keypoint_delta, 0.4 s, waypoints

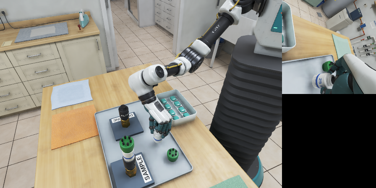R 43 578 452, -17 94 -29, 86 0 -51, 19, tips 15 23 124, 15 68 125, 6 44 69, -10 40 62, -21 40 56. Base. Camera 656, -3 64 77, 100 5 0

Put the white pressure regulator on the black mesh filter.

R448404535512499492488499507t501518496i502483495m500500497r500501496l500500497 B500500500
